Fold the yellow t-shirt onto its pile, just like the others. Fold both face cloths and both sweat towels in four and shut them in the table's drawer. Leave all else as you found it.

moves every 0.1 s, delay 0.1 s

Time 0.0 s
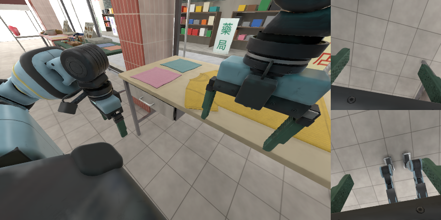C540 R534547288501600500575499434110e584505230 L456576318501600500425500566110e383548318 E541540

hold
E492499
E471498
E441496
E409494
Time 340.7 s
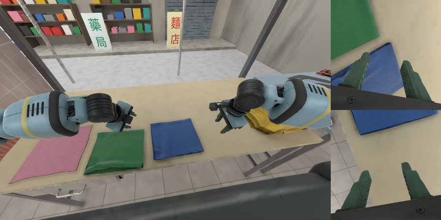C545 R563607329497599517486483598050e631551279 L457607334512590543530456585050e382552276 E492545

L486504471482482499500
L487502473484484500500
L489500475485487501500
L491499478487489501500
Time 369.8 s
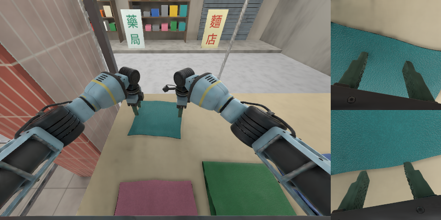C545 R520616361500600500507500600056e565566298 L460616366500600500508500600056e425564298 E500545

hold
R500501500 L500501500
R500510500500501500500 L500510501
R500520500 L501520503500501500500
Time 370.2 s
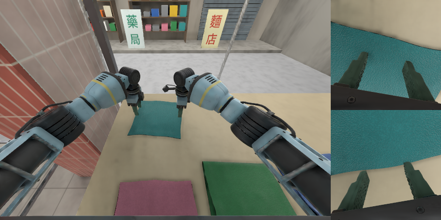C545 R520616361500600500507500600056e565566298 L460616366500600500508500600056e425565298 E500545

R501525500500501500500 L502525504
R501524500500501500500 L502523504
R500516500500501500500 L501515502
hold
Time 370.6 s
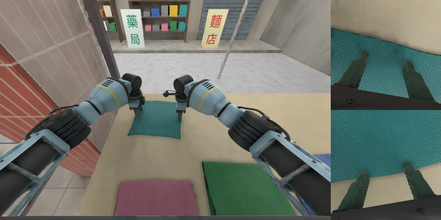C545 R520626361500600500509500600056e563570297 L461625368500600500509500600056e429567298 E500545

hold
hold
R501500500
R501501500 L500502500
R500503499 L500503500
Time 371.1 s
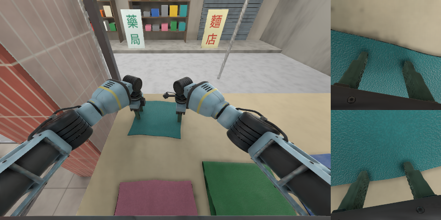C545 R520627361500600500510500600056e563570297 L461627368500600500509500600056e429568298 E500545

R500504500 L500503500
R500504500 L500503500
R500503500 L500504500
R500504500 L500504500
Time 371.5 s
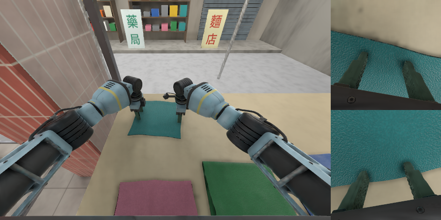C545 R520628361500600500510500600056e563571297 L461628368500600500509500600056e430568298 E500545

R500504500 L500504500
R500504500
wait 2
R500504500499500500490 L500504500500501500490
R500504500499500500490 L500504500500501500490
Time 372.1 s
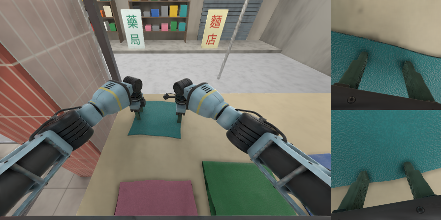C545 R520629361500600500510500600056e562571297 L461628368500600501509500600056e430569298 E500545

R500504500500500500490 L499504500499500500490
R500504500500500500490 L499504500499499500490
R501503500500500500490 L499504499499500500490
R501504500
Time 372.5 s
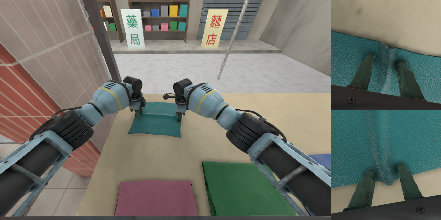C545 R520629361500600500509500600031e563571297 L461628368500600501509499600030e430569298 E500545

hold
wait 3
L499504500499500500503
hold
hold
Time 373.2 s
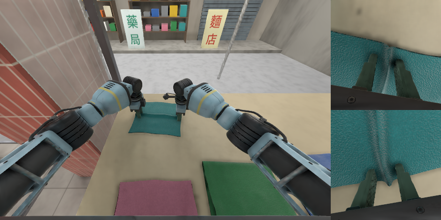C545 R520629361499600500509500600031e563571297 L461628368500600500510500600031e430569298 E500545

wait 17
R501505500
hold
R501504500
hold
hold
hold
hold
R501505500
hold
R501504500
hold
hold
hold
R501505500
hold
R501504500
hold
hold
hold
R501505500
hold
R501504500
hold
hold
R501504500499500499490 L500504500500499500490
R501505500499500499490 L500504500500499500490
R501505500500501500490 L499504499499500500490
R501504500500501500490 L499504499499500501490
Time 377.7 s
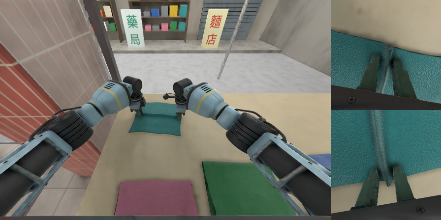C545 R520629361500600500509500600021e563571297 L461628368500600501509499600022e430569298 E500545

R501504500499500500490 L499504500499500501490
R500505500499500500494 L500504500499500500494
R500504500500500500494
L500505500500500500500
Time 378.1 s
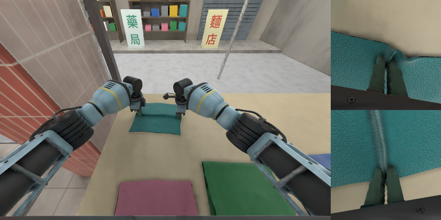C545 R520629361499600500510500600005e562571297 L461628368500600500509500600006e430568298 E500545

L500504500
R500505500
R500505500499500499490 L499504500499500500490
hold
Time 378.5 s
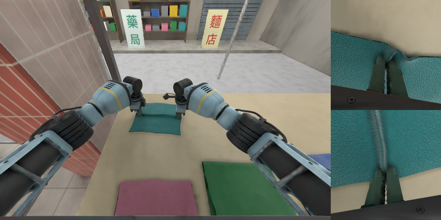C545 R520629361500600500510500600005e563571297 L461628368500600501509499600006e430569298 E500545

R501504500 L500504500
hold
hold
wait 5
R500498500500500500500 L499498500501500500500
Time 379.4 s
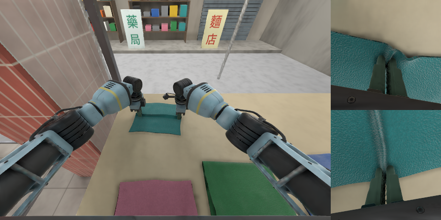C545 R520629361500600500509500600004e562571297 L461628368500600500509500600004e430569298 E500545

R500490501501500500500 L499490500501499500500
R501479501502500500500 L499480500501499500500
R501471501503499500500 L500472500502499500500
R500470501503499500500 L499470499503499500500
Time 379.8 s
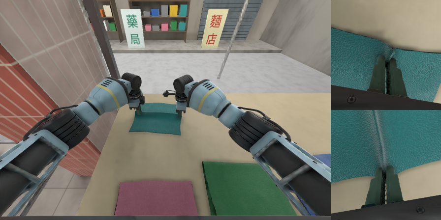C545 R520621361500600503509497600004e565569297 L461620368500600503508497600004e426567298 E500545

R500471501503499500500 L499470499503499500500
R501470499504498500500 L499470496503498500500
R501468496505497500500 L500469493504497500500
R501468492505497499500 L500468489505497500500
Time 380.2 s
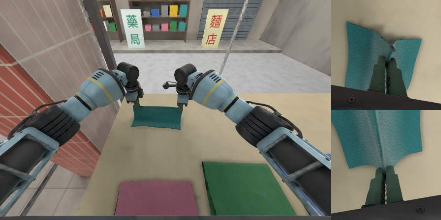C545 R520609361500600508507492599004e568566298 L461609367500600507506493600004e421564297 E500545

R501469489505498499500 L499468486505497500500
R501474487504497500500 L499474483505497500500
R501481486504497500500 L500481481505497500500e479497494
R502490484503498499500e515499498 L500490480503498500500
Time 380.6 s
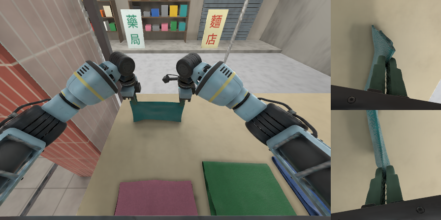C545 R520595355500599516502484599004e576563297 L461595359500599516501484599004e411562295 E500545

R502497483502499499500e514501497 L500496479
R501500481e514500497 L500500477
R501501479e516496497 L500500476500500500500e484501493
R501501476e518494497 L500501474e482497493
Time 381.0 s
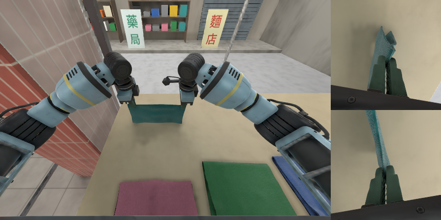C545 R521594348500598518501482598004e581563296 L461594350500599517501483599004e406563293 E500545

R501501473e518492497 L500501472e483497492
R501501471e519489496 L500502469e483495492
R501501469e517492496 L501502467e483495492
R502503467e515496495 L501502466e484495492
